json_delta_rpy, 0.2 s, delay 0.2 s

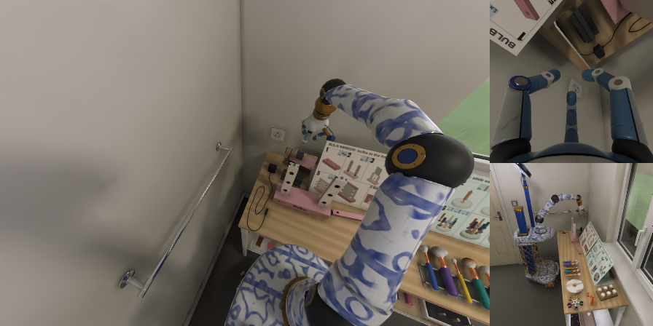R 640 127 322, 27 6 -96, -25 97 -1, 40, tips 0 -28 146, 24 14 147, -24 14 147. Base. Head 22 50. Camera 12 180 809, 60 24 -77, 38 -93 0

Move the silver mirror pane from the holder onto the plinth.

{"arm": {"position": {"x": 0.3, "y": -1.0, "z": -9.2}, "rotation": {"roll": 3.2, "pitch": 2.5, "yaw": -14.6}}}
